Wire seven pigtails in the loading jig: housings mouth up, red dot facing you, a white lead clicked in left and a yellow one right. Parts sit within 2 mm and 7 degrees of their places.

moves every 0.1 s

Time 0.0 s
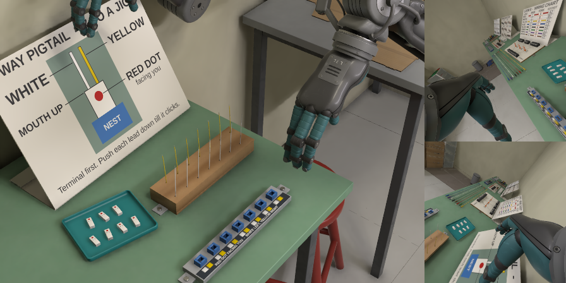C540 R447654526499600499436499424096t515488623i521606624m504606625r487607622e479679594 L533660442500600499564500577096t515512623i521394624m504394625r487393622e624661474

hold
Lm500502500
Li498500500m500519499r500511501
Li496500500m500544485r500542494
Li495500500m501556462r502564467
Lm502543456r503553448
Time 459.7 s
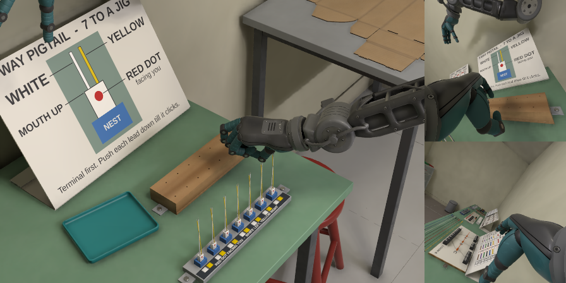C540 R418632475472591469439458433096t515488623i521606624m504606625r487607622e467654576 L507714499457587525588546490021t517478606i517428608m506456574r490460566e618631463

L519467521
L522458512
L522457507
L517464504
L513474503
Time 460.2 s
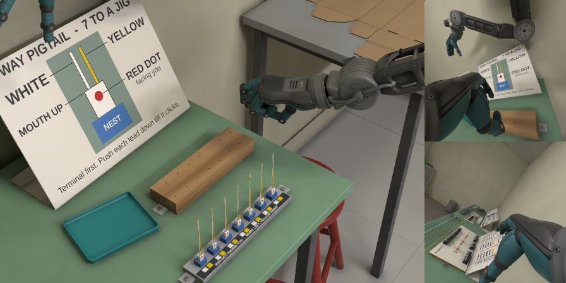C540 R418632475472591469439458433096t515488623i521606624m504606625r487607622e468654576 L517695505457587525588546490021t517478606i517428608m506456574r490460566e631617466

L506486502
L502495501
hold
hold
hold
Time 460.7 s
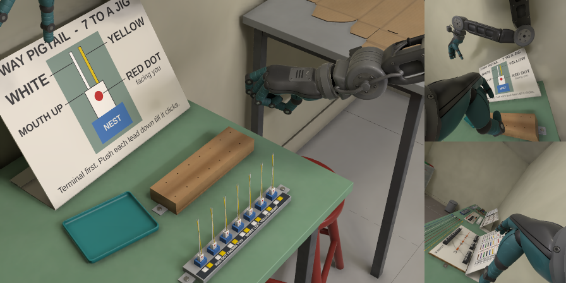C540 R418632475472591469439458433096t515488623i521606624m504606625r487607622e468654576 L519691506457587525588546490021t517478606i517428608m506456574r490460566e633613467

hold
hold
hold
hold
hold
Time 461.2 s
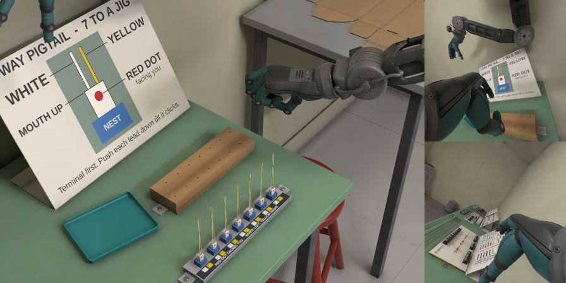C540 R418632475472591469439458433096t515488623i521606624m504606625r487607622e468654576 L519691506457587525588546490021t517478606i517428608m506456574r490460566e633613467

done
